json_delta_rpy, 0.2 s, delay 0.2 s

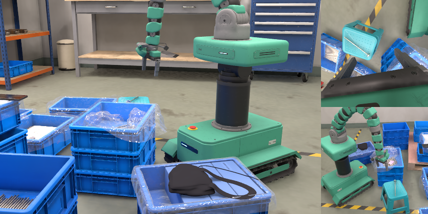R 198 -457 462, 3 -13 -99, -7 99 -14, 110. Camera 1197 1221 812, -52 -81 -28, -84 54 0

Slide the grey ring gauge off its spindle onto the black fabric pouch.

{"arm": {"position": {"x": 11.3, "y": -10.9, "z": -4.8}, "rotation": {"roll": -6.3, "pitch": 3.8, "yaw": 3.5}, "grip": 0.75}}
